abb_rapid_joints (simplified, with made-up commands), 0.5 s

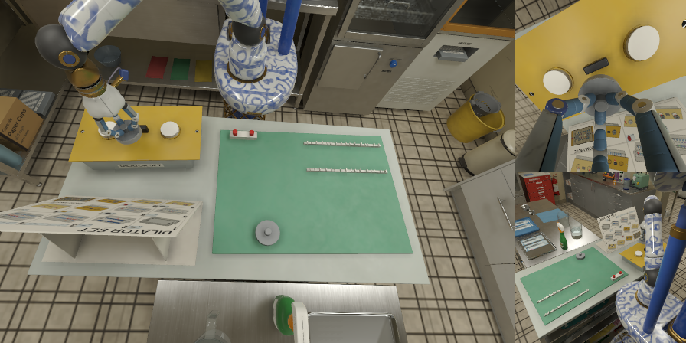R joints 27 31 -23 86 13 65 -93, 428 -344 158, 0 0 -100, 76 65 0, 17, tips 0 -16 146, 15 9 146, -14 8 146. Torso joints 583. Base. Camera 811 1 732, -42 7 -91, -2 100 8
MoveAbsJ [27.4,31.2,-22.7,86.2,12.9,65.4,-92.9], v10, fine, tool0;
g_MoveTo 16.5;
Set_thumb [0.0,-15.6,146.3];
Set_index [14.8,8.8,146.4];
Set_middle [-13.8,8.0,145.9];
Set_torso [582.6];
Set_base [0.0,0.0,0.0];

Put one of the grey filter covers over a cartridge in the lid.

MoveAbsJ [38.3,38.9,-22.1,77.2,14.7,66.6,-101.5], v200, fine, tool0;
g_MoveTo 1.5;
Set_thumb [0.0,-2.6,140.3];
Set_index [-1.2,-1.2,137.3];
Set_middle [1.2,0.0,136.9];
Set_base [0.1,0.1,0.0];
